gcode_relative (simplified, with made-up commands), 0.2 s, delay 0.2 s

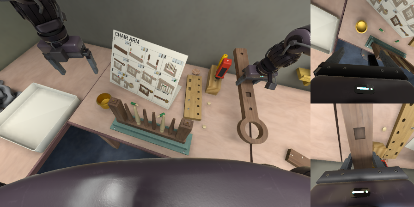R 524 -464 181, 22 -3 -97, 11 99 0, 56. L 488 262 333, 0 0 -100, 0 -100 0, 110. Base. Camera 125 -5 684, 51 -2 -86, -4 -100 0

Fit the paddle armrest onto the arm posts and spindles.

T1 G91 G1 X-4.7 Y35.8 Z26.3 A0.1 B-1.0 C7.3 S45.8
